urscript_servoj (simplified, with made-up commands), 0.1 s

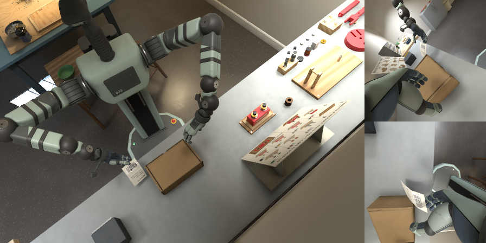R joints 141 58 28 134 30 -9 116, 410 -161 141, 57 73 -39, -43 -14 -89, 49, tips 13 8 104, 18 70 105, 3 70 105, -10 71 102. L joints 135 42 33 109 18 -33 -97, 459 160 168, 1 1 -100, -13 99 1, 58, tips 13 -4 104, 18 -75 105, 4 -75 105, -11 -75 102. Torso joints 773. Base. Camera 903 21 1170, -46 11 -88, 49 86 -15
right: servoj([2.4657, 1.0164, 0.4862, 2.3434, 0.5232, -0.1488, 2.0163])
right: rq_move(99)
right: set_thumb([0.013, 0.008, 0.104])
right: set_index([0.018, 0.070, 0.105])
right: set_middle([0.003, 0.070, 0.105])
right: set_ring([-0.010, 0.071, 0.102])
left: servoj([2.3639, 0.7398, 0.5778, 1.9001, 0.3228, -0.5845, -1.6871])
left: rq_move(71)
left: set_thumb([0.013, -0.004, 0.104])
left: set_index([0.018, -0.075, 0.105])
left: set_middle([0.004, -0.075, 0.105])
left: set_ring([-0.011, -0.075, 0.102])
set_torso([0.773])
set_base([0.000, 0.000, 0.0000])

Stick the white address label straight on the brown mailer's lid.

right: servoj([2.5401, 1.0224, 0.4978, 2.3565, 0.5598, -0.2015, 2.0576])
right: rq_move(119)
right: set_thumb([0.013, 0.013, 0.104])
right: set_index([0.018, 0.065, 0.105])
right: set_middle([0.004, 0.071, 0.105])
right: set_ring([-0.010, 0.066, 0.102])
left: servoj([2.2260, 0.6069, 0.6489, 1.7633, 0.2569, -0.5701, -1.6371])
left: rq_move(106)
left: set_thumb([0.013, -0.009, 0.104])
left: set_index([0.018, -0.070, 0.105])
left: set_middle([0.004, -0.070, 0.105])
left: set_ring([-0.011, -0.070, 0.102])
set_base([0.000, 0.000, 0.0003])
